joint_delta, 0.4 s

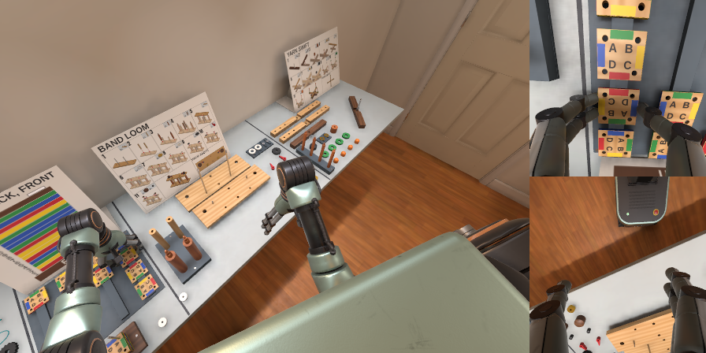R joints -1 -6 117 -6 -115 -93, 393 -216 135, 0 0 -100, 0 100 0, 126, tips 0 -75 146, 12 74 147, -12 74 147. L joints 21 8 66 7 -87 -71, 528 300 17, 0 0 -100, -38 92 0, 50, tips 0 34 146, 12 -33 147, -12 -33 146. Torso joints 887. Base. Camera 122 -28 787, 56 -23 -80, -38 -92 0

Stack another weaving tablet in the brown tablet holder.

R499499502499500499500 L448519632520421513485t500495499i500504499m500504499 B500500500
